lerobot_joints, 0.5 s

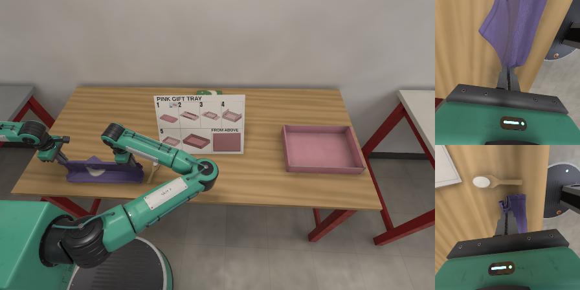R joints 71 49 -68 127 84 -104 165, 452 -200 904, 0 -1 -100, -100 0 0, 3. L joints 104 39 -106 123 95 -79 -7, 458 130 905, 1 1 -100, -100 0 -1, 4. Torso joints 554. Base. Camera -57 -642 1777, 58 6 -81, 5 -100 -4
{"right_j1.pos": 70.7, "right_j2.pos": 49.1, "right_j3.pos": -67.8, "right_j4.pos": 126.8, "right_j5.pos": 83.9, "right_j6.pos": -103.9, "right_j7.pos": 164.6, "right_grip.pos": 3, "left_j1.pos": 104.1, "left_j2.pos": 38.8, "left_j3.pos": -105.7, "left_j4.pos": 123.3, "left_j5.pos": 95.0, "left_j6.pos": -78.6, "left_j7.pos": -7.5, "left_grip.pos": 3, "t1.pos": 554.1, "forward.pos": 0.0, "left.pos": 0.0, "turn_left.pos": 0.0}

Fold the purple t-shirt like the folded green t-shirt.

{"right_j1.pos": 80.1, "right_j2.pos": 51.8, "right_j3.pos": -71.8, "right_j4.pos": 133.6, "right_j5.pos": 92.7, "right_j6.pos": -102.3, "right_j7.pos": 171.2, "right_grip.pos": 3, "left_j1.pos": 108.3, "left_j2.pos": 40.2, "left_j3.pos": -102.7, "left_j4.pos": 130.2, "left_j5.pos": 99.8, "left_j6.pos": -80.9, "left_j7.pos": -2.3, "left_grip.pos": 3, "t1.pos": 553.6, "forward.pos": 0.0, "left.pos": -0.1, "turn_left.pos": 0.0}
